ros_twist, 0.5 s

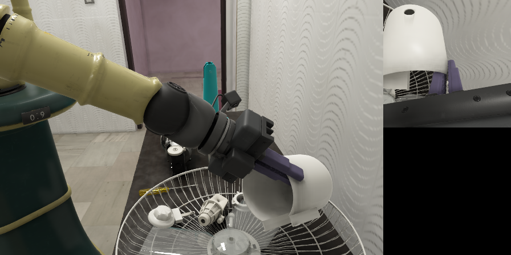R 727 223 930, 68 52 -52, 55 9 83, 6. Camera 865 -139 1181, -64 66 -41, 73 68 -6

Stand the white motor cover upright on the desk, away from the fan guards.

twist: {linear: {x: 0.006, y: -0.006, z: 0.006}, angular: {x: 0.00, y: 0.00, z: -0.01}}
gripper: {position: 0.000}
